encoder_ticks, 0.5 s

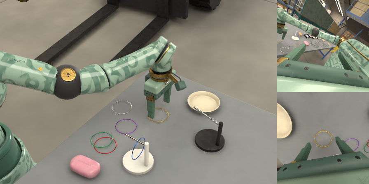R joints 78 22 -60 48 99 -114 -73, 635 -264 889, -1 -1 -100, -76 -65 2, 82. L joints 48 41 -25 121 -73 75 -42, 372 71 1172, -21 -98 -7, -91 17 38, 110. Torso joints 310. Camera 343 -1181 1746, 18 75 -64, 97 -24 -1
2935,2298,1362,2589,3170,750,1213,82,2590,2515,1769,3430,1215,2898,1569,110,310

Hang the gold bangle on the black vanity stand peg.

2931,2296,1363,2583,3165,759,1206,82,2590,2514,1769,3430,1215,2898,1569,110,310
